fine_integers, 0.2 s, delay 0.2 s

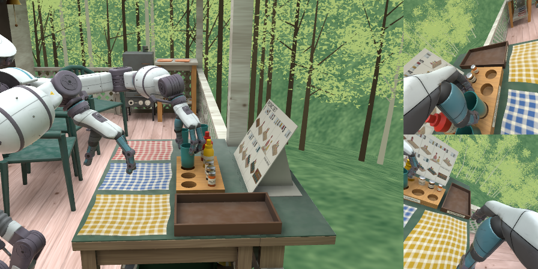R 683 -119 198, 0 0 -100, 100 0 0, 119, tips 21 -14 152, 30 130 154, 6 130 155. L 809 264 128, -2 1 -100, -89 46 2, 49, tips 21 -23 153, 33 -92 155, 9 -93 154. Base. Camera 1215 -1056 633, -24 92 -31, 97 26 1
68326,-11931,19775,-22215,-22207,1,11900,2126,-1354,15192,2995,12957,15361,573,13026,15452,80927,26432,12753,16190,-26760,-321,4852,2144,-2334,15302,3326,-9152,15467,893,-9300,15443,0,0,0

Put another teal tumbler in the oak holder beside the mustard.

68325,-11923,19775,-22214,-22208,2,11900,2124,-1353,15192,2996,12954,15362,572,13023,15453,80940,26330,12388,16187,-26760,-325,3362,2277,-3920,15014,3253,-8409,15357,822,-8416,15245,1,-1,0
